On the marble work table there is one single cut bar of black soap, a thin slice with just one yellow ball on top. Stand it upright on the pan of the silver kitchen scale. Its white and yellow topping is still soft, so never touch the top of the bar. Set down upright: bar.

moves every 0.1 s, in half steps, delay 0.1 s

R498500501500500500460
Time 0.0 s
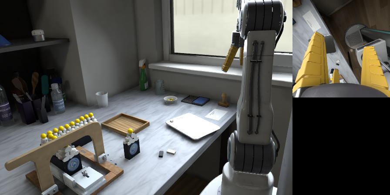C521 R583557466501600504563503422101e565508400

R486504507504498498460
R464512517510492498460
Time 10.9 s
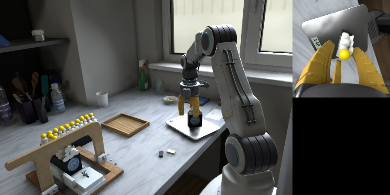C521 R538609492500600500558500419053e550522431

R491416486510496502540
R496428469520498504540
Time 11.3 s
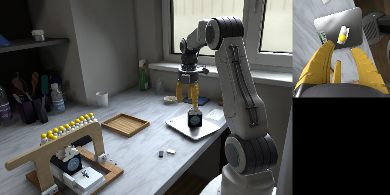C521 R537592488498599510560510421058e553513416

R507468463525500506539
R504478476517500503500
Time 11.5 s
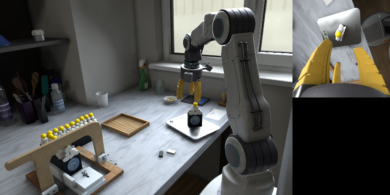C521 R537588483495598521560520422074e555510406

R501488488508500503500
R501496497503500501500
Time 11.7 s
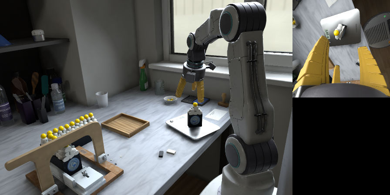C521 R538586480494596526559525423091e556509402

R500500500
hold
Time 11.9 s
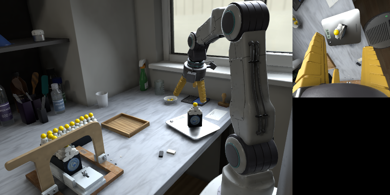C521 R538585480494596527559525424101e556508402

hold
hold
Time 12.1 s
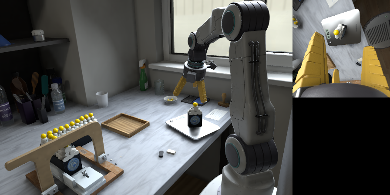C521 R538585480494596527559525424101e556508402

hold
hold
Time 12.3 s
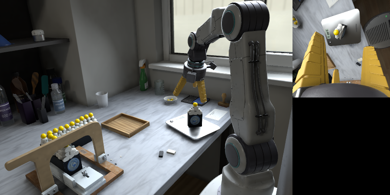C521 R538585480494596527559525424101e556508402

hold
R499500503
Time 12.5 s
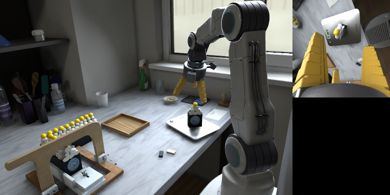C521 R538585480494596527559525424101e556508402

hold
hold
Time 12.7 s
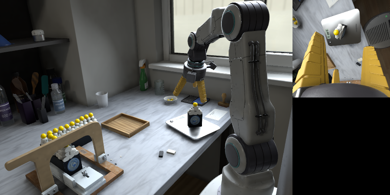C521 R538585480494596527559525424101e556508402

hold
hold
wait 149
done
